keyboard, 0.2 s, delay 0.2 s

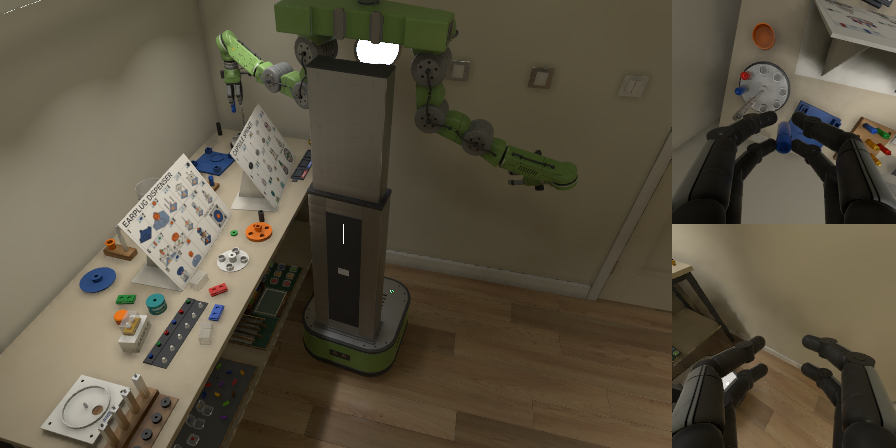R 685 995 1466, -22 54 81, 97 0 26, 40, tips 18 -28 147, 18 28 146, -18 28 146, -18 -28 147. L -452 884 1916, -1 100 1, 6 1 -100, 15, tips 18 16 146, 18 -15 146, -18 -16 147, -18 16 147. Base. Camera 1150, -1 64 77, 100 1 0

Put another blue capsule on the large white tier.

L> d28 f6 w18 e3 ring 0 -1 -1
